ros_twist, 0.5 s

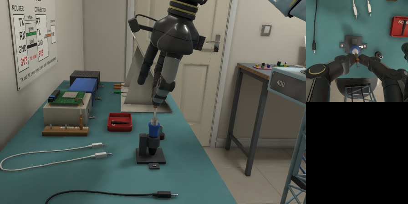R 592 70 1018, 19 -10 -98, -7 -99 9, 2, tips 0 -14 175, 30 95 176, 0 12 177, -30 100 174. Camera 717 628 1186, -19 -93 -31, -98 18 6

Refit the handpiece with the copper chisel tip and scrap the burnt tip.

twist: {linear: {x: 0.001, y: -0.001, z: -0.023}, angular: {x: 0.00, y: 0.00, z: 0.02}}
gripper: {position: 0.000}
thumb: {thumb_x: 0.000, thumb_y: 0.000, thumb_z: 0.000}
index: {index_x: 0.000, index_y: 0.000, index_z: 0.000}
middle: {middle_x: 0.000, middle_y: 0.000, middle_z: 0.000}
ring: {ring_x: 0.000, ring_y: 0.000, ring_z: 0.000}
